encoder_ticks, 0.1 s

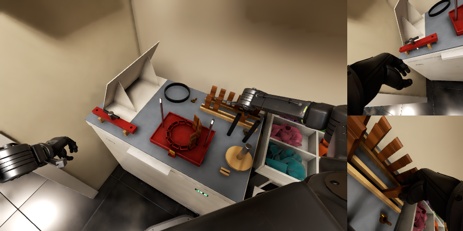R joints 48 65 -78 82 32 -64 80, 490 -513 105, -17 -17 -97, 70 -71 0, 9, tips 13 28 104, 20 51 105, 6 50 105, -8 34 50, -18 33 45. L joints 92 71 -123 124 32 -44 71, 452 260 193, 0 0 -100, -98 18 0, 14, tips 12 -26 104, 20 -53 105, 6 -53 106, -9 -33 56, -18 -33 50. Torso joints 909. Base. Head -17 52. Camera 125 -22 721, 58 -17 -79, -29 -96 0
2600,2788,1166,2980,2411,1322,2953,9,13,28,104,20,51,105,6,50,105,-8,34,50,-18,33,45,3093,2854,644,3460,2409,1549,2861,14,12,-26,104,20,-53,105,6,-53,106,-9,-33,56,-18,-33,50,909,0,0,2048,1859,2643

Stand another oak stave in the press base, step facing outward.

2604,2795,1169,2990,2415,1314,2949,0,14,42,100,19,45,104,5,43,103,-9,34,48,-17,34,43,3093,2854,644,3460,2409,1549,2861,15,12,-25,105,20,-53,105,6,-52,106,-9,-33,56,-17,-33,50,909,0,0,2048,1861,2643
